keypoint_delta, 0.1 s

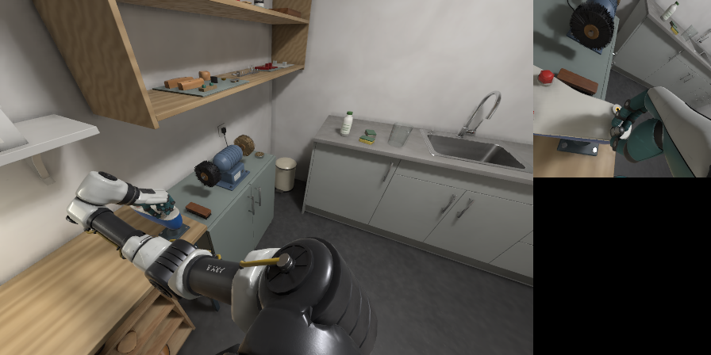R -375 510 469, 1 100 1, 66 -1 75, 13, tips 15 32 124, 25 58 126, 6 61 125, -10 43 56, -22 42 51. Base. Camera 1535, 0 60 80, 100 -1 0

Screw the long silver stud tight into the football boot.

R500500499501501486499500514t500496500i500508500m500506500r500499503l500499502 B500500500
